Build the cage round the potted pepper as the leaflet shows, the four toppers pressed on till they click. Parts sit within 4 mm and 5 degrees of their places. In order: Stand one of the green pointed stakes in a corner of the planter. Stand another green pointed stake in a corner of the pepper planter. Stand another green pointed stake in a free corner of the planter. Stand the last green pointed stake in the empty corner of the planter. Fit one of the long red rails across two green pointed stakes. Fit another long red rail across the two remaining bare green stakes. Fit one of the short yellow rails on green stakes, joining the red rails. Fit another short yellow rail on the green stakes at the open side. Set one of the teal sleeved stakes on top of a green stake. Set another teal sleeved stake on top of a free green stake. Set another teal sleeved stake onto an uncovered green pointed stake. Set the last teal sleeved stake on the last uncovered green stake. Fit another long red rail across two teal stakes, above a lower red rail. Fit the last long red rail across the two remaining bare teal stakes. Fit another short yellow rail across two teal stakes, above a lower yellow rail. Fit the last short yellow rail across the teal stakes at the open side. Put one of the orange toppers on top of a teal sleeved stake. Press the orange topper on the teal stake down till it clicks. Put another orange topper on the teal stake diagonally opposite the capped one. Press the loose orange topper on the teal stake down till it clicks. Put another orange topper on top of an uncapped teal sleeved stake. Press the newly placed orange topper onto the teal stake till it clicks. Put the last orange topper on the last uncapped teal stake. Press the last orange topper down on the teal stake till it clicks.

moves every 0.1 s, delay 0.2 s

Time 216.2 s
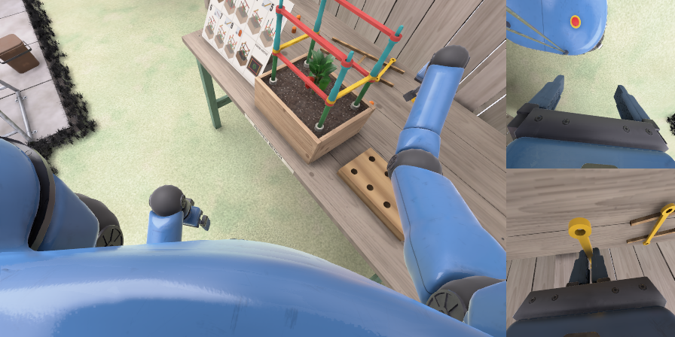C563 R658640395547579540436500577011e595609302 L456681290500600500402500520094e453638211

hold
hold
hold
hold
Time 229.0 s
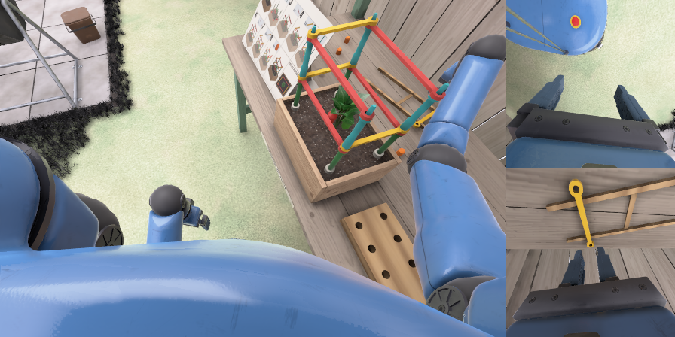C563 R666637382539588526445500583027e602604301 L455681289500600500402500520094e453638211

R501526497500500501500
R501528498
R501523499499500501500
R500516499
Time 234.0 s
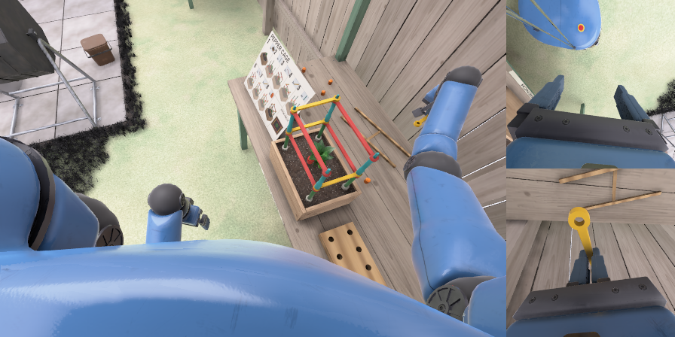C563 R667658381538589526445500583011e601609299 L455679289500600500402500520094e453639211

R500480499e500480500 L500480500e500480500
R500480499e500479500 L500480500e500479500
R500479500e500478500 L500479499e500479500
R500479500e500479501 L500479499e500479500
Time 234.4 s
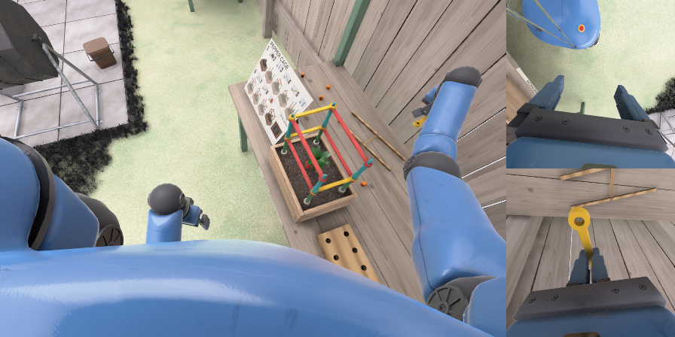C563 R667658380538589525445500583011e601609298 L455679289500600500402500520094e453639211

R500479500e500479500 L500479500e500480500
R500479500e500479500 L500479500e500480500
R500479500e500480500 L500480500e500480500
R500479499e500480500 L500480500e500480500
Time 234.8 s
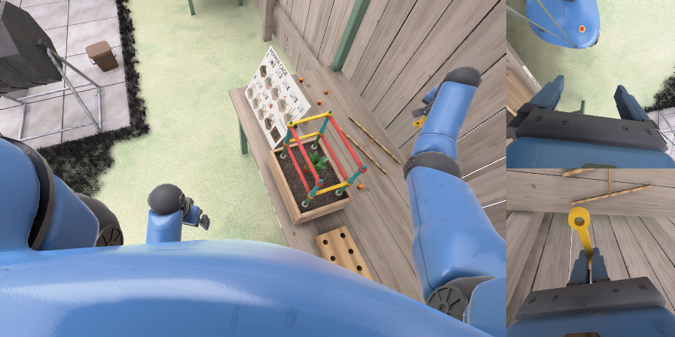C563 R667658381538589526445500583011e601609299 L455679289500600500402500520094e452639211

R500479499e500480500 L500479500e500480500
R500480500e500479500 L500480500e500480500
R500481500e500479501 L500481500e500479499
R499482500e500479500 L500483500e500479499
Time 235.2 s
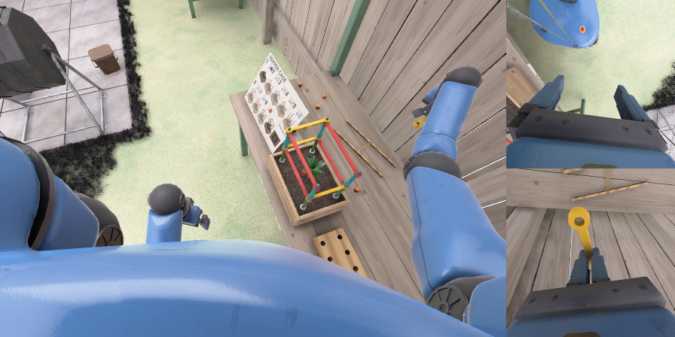C563 R667658380538589525445500583011e601609298 L455679289500600500402500520094e452639211

R499485500e500480500 L500486499e500479498
R500489500e500486500 L499489499e500485499
R500492500e500492500 L499492500e501492500
R500495500e500496500 L500495500e500497500
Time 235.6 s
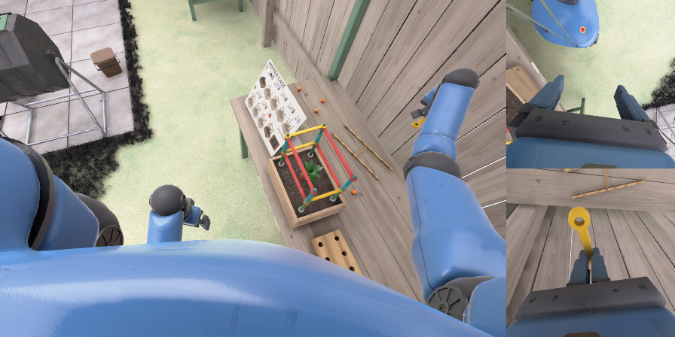C563 R667660381538589525445500583011e601609299 L455681289500600500402500520094e452639211

hold
hold
hold
B503506500
B510517500
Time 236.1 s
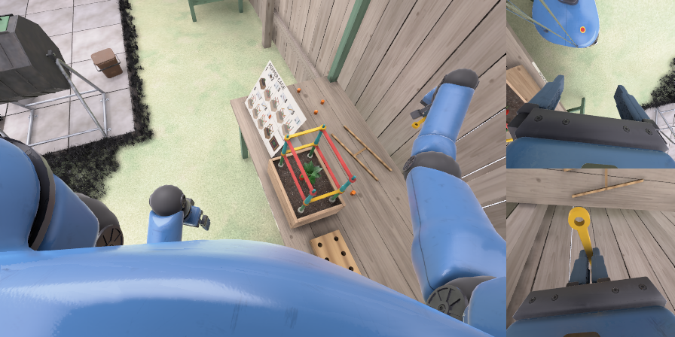C563 R667660381538589525445500583011e601608298 L455681289500600500402500520094e452638211

B517530499
B523540499
B527547499
B528549500
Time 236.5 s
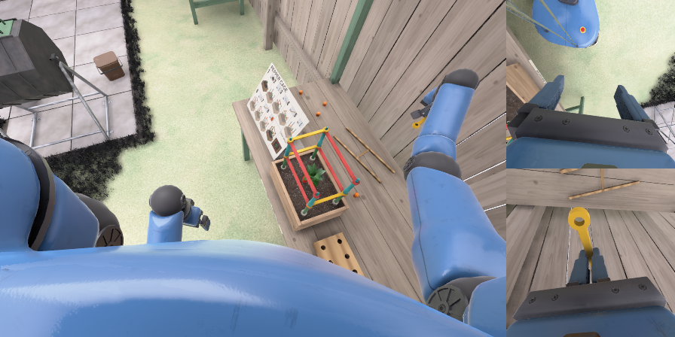C563 R666660382537589526445499583011e599608301 L454681290499600501402499520094e450638213

B525545500
B520536499
B514524499
B506511499
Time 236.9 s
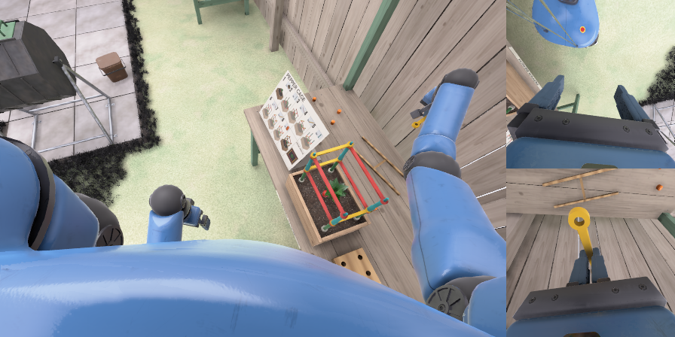C563 R668660380538589525445500583011e603607297 L456681288500600500402501520094e454638209

hold
hold
hold
hold
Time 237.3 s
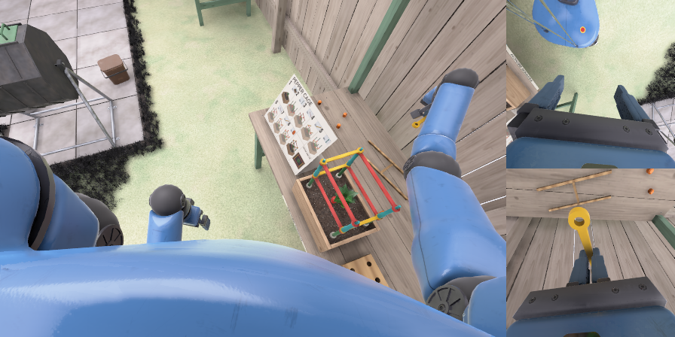C563 R667660380538589525445500583011e602608298 L455681289500600500402500520094e453638210

hold
hold
hold
hold
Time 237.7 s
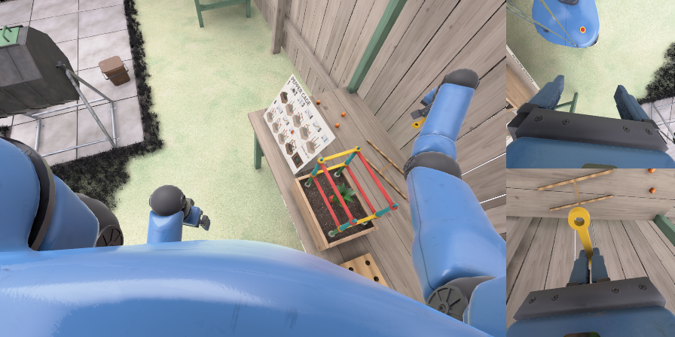C563 R667660381538589526445500583011e601608299 L455681289500600500402500520094e452638211

hold
R494500488500501500500
R484499478500502500500
R475500467500503500500
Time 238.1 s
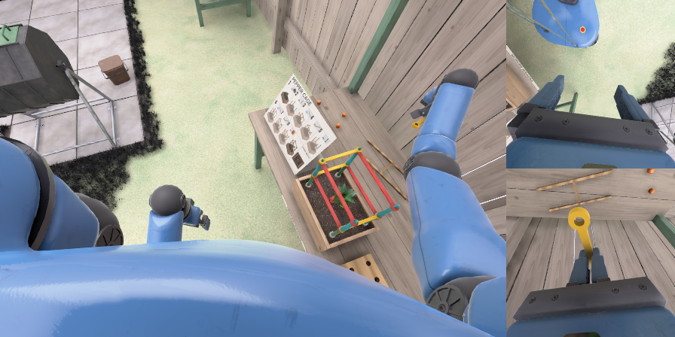C563 R667660381538589525445500583011e601608299 L455681289500600500402500520094e452638211

R470499460500503500500
R468500456499504500500
R468500454499504500500
R469501455499504500500
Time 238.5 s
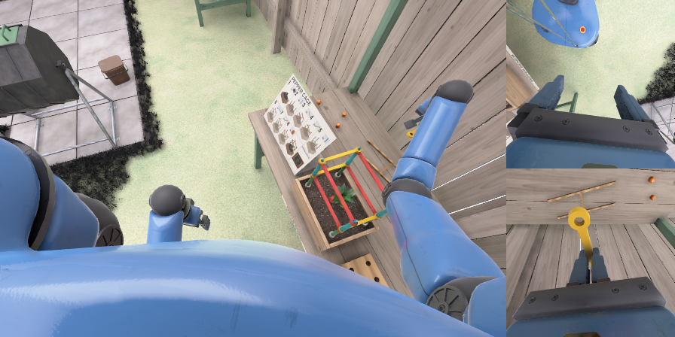C563 R657659367539589525448499585011e593625287 L455681289500600500402500520094e453638210

R469501455499504500500
R468501455499504500500
R467501456500504500500
R467500456500504500500
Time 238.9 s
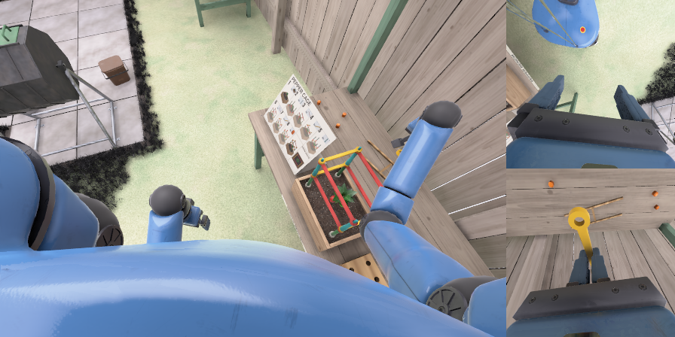C563 R643659348541589522453500588011e582638272 L455681289500600500402500520094e452638211

R468500455499504501500
R468501454499504501500
R468501455499504500500
R468501455499504500500
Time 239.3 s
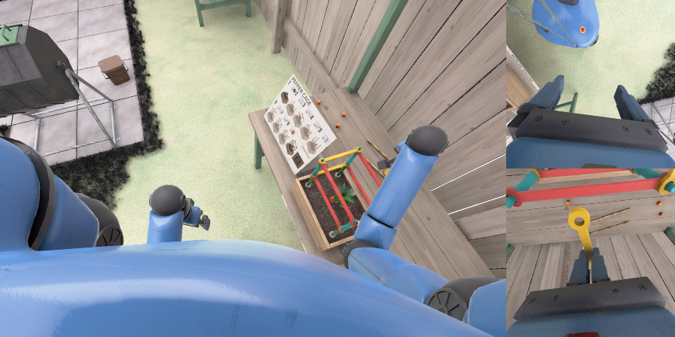C563 R629659329542589520458500591011e572646256 L455681289500600500402500520094e453638211

R468501455500504500500
R468500456500504500500
R470501458499504500500
R477507467499503500500
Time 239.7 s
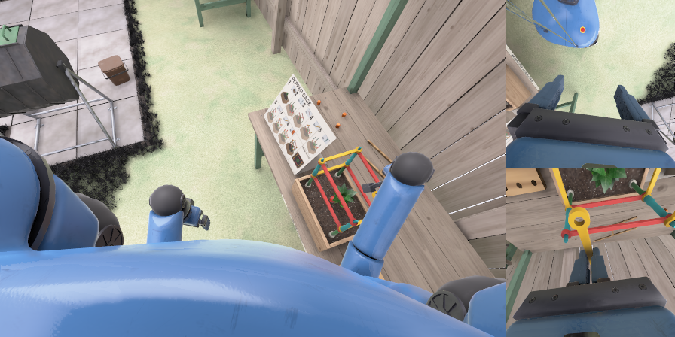C563 R615660309543589517464500593011e561650237 L455681289500600500402500520094e452638211

R484513477
R491518488500501501500
R497519496
R500512499
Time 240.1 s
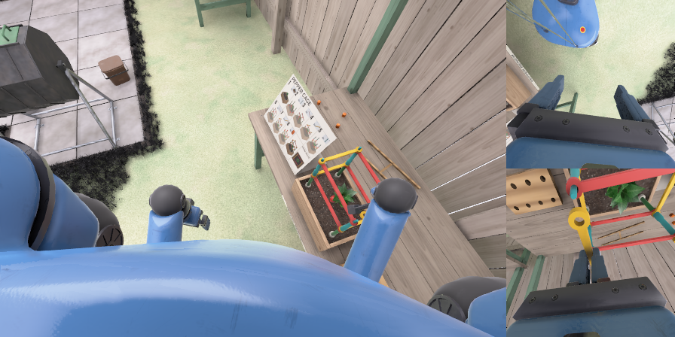C563 R605662295544589515467500595011e555648220 L455681289500600500402500520094e453638211

R500504500
hold
hold
hold
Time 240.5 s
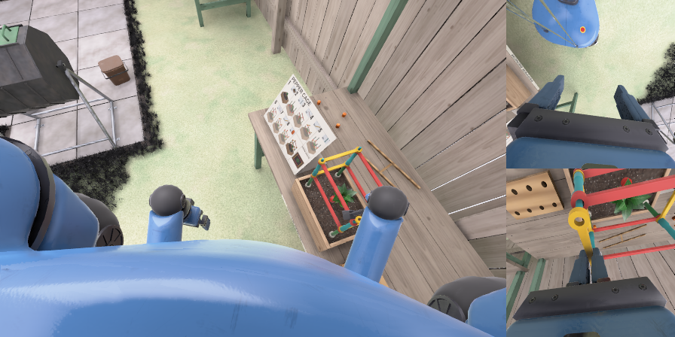C563 R604668293543589515468500595011e553648216 L455681289500600500402500520094e452638211

hold
R500501501
R499504501499499499500
R499506500
R499508500500500500500
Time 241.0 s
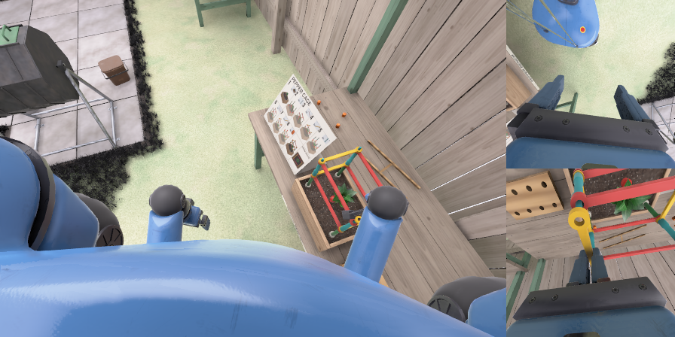C563 R603668294543589515468500595011e553648216 L455681289500600500402500520094e453638211

R500509500
R500509500
R500508500
R500507500
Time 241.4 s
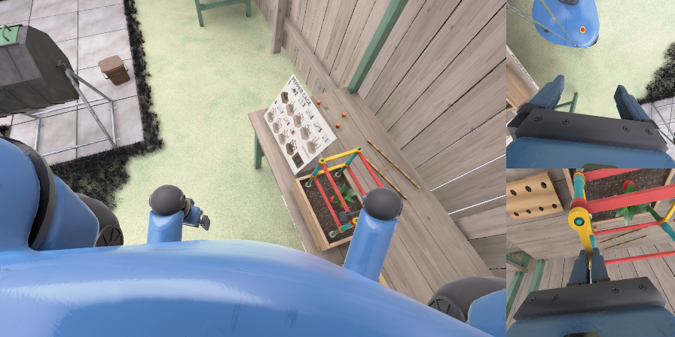C563 R603672294544589514468501595011e553647215 L455681289500600500402500520094e453638211

hold
hold
hold
hold
hold
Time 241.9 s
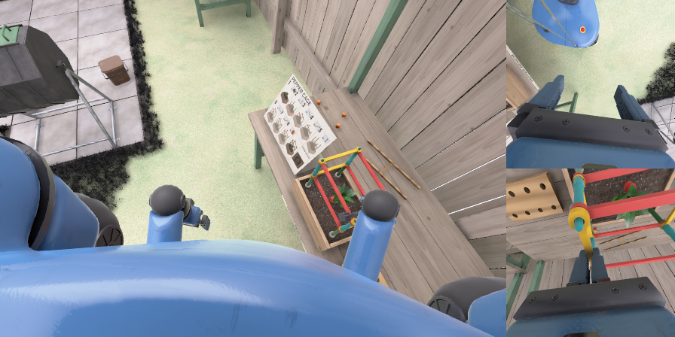C563 R603674294544589514468501595011e552647214 L455681289500600500402500520094e453638211

R500500500500500500510
hold
hold
hold
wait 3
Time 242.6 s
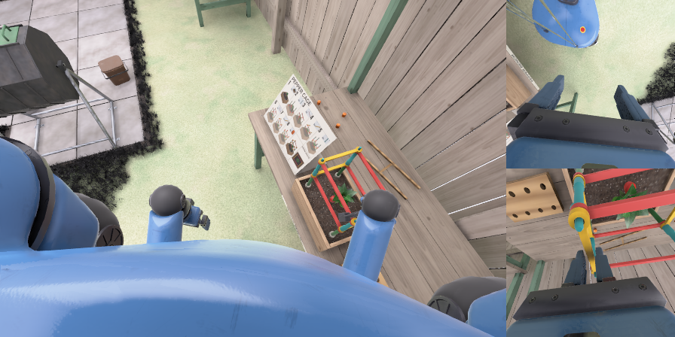C563 R603675294544589514468501595021e552647214 L455681289500600500402500520094e453638211

hold
R500488500
R500476500
R503466502500499500500
R507463504500497499503
R514471506501494498500
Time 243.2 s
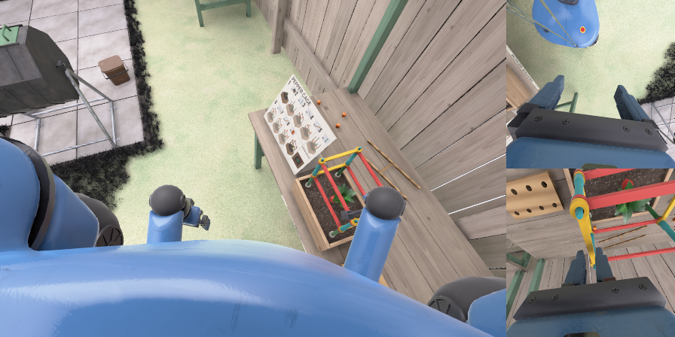C563 R603667294544589515467501595021e553647216 L455681289500600500402500520094e453638211

R521485509501492498505
R528501512501489497500
R534515515502486496503
R536524515502485496500
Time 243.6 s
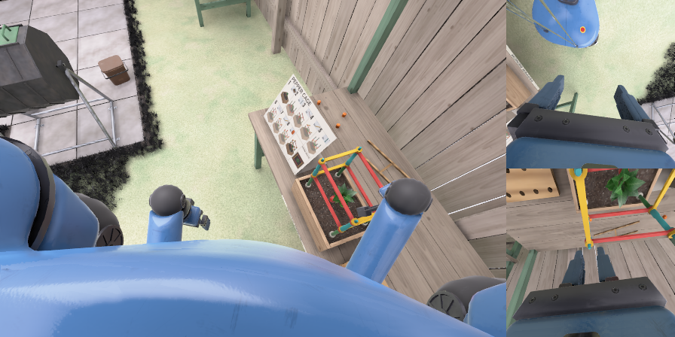C563 R611657297544587520458500591026e555649224 L455681289500600500402500520094e453638211

R536528516503485496503
R536530517503484496500
R536531516503484496500
R535531516504485497500
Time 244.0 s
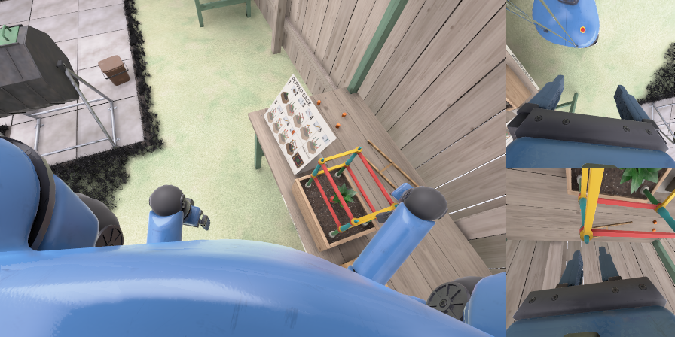C563 R627668304543584533438500579032e554649227 L455681289500600500402500520094e453638211

R535531516504485497505
R533533515504485497500
R530536514503487498500
R522538510503490498500
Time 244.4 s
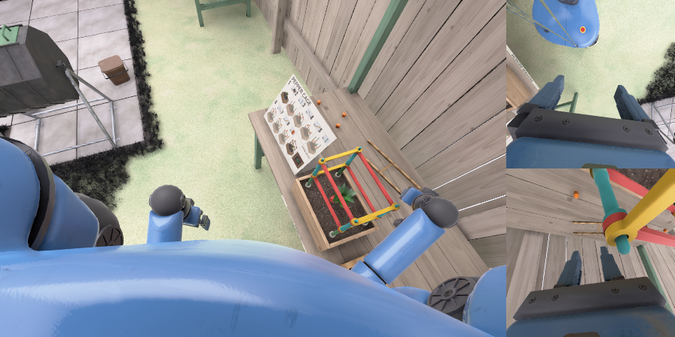C563 R642682311537580547421500562037e559650233 L455681289500600500402500520094e453638211

R514538507502493499500
R507532503
R502522501500499499500
R499511500
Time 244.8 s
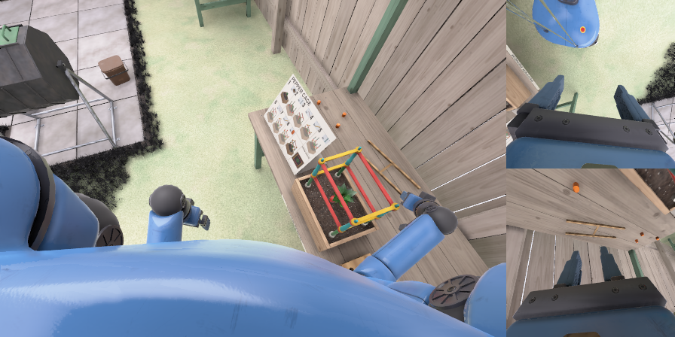C563 R651698315531578554414500550037e566649238 L455681289500600500402500520094e452638211

R499504500500500500500
hold
hold
hold
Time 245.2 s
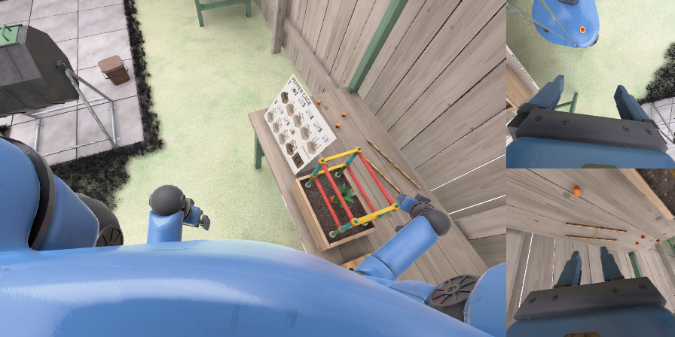C563 R652702315532578554413500550037e567649239 L455681289500600500402500520094e453638211

hold
hold
R499500500
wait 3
R500501500 L500502500
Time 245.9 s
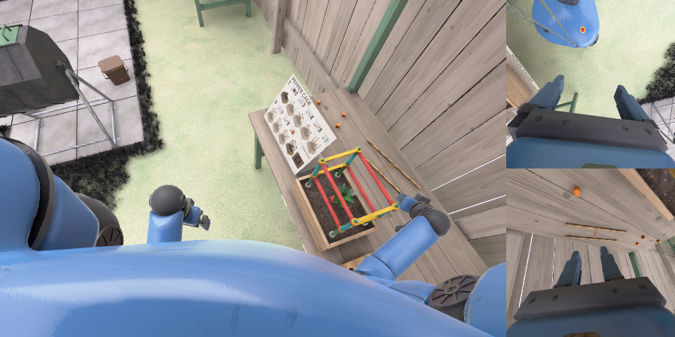C563 R651703315532578554413500550037e567649239 L455681289500600500402500520094e453638211

R500506500e500506500 L500506500e500506500
R500513500e500514500 L500513500e500514500
R500519500e500519500 L500519500e500519500
R500523501e500520500 L500523500e500520499
R500525501e500520500 L500525500e500520499
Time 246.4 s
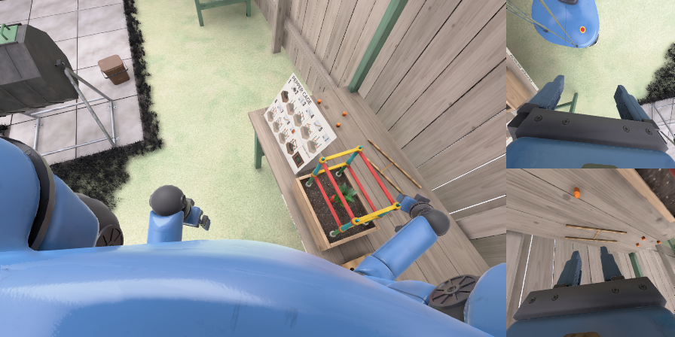C563 R651703315532578554413500550037e567649239 L455682289500600500402500520094e453638211

R500522500e500520500 L500522500e500520499
R500519499e500520500 L500519500e500520500
R500518499e500520500 L500519500e500520500
R500519500e500520500 L500519500e500520500
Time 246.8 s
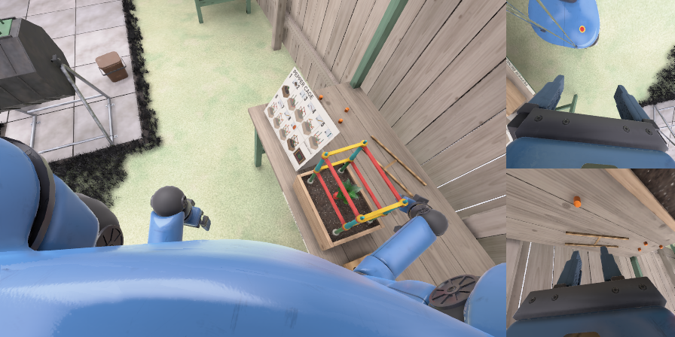C563 R651704315532578554413500550037e567649239 L455683289500600500402500520094e452638210

R500519500e500520500 L500518500e500520500
R500519500e500520500 L500519500e500520500
R500519500e500520500 L500519500e500520500
R500520500e500520500 L500520500e500520500
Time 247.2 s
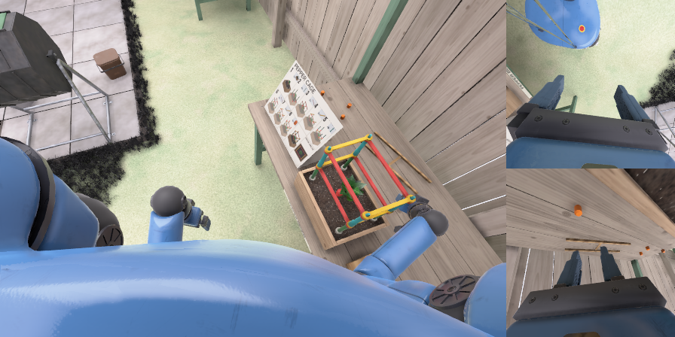C563 R651704315532578554413500550037e567649239 L455683289500600500402500520094e452638210

R500519500e500520500 L500520500e500520500
R500515500e499520500 L500516500e500520500
R500509500e499516499 L500509500e500517501
hold
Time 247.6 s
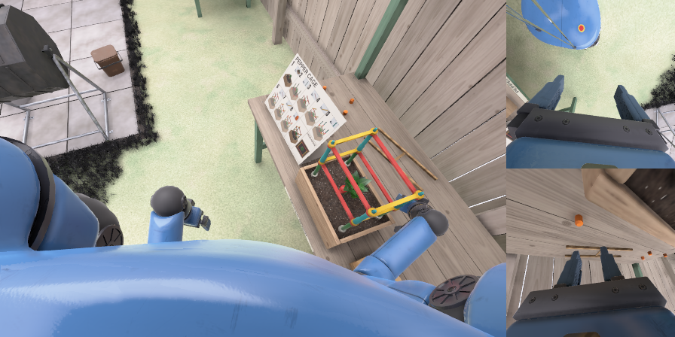C563 R651704315532578554413500550037e567649239 L455683289500600500402500520094e452638210

hold
hold
hold
hold
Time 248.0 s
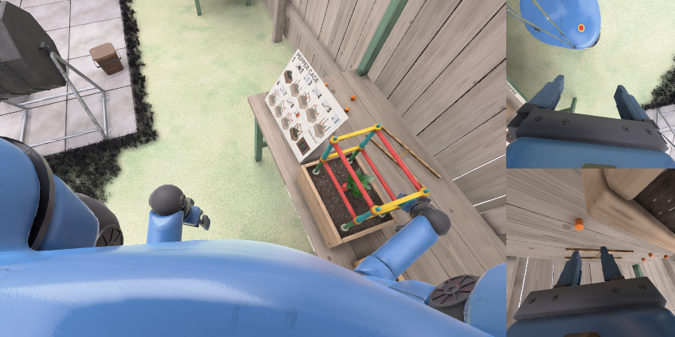C563 R651702315532578554413500550037e567649239 L455681289500600500402500520094e452638211

R504505502501497500503
R509510505502494499504
R513514506502491499500
R515516507503489499505
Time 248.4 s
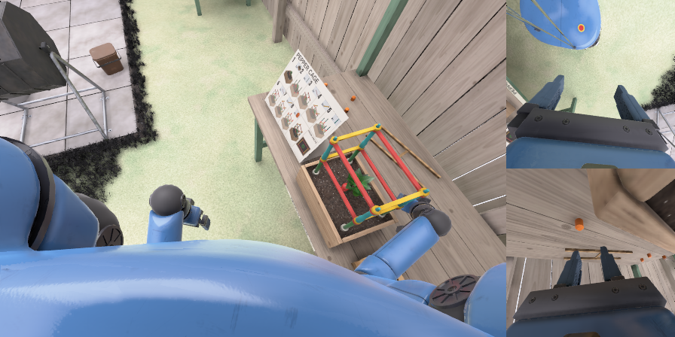C563 R653704316530577556412500547037e568649240 L455681289500600500402500520094e453638211

R514519506503491499500
R510521504502494499500
R505519502501496500500
R501515501
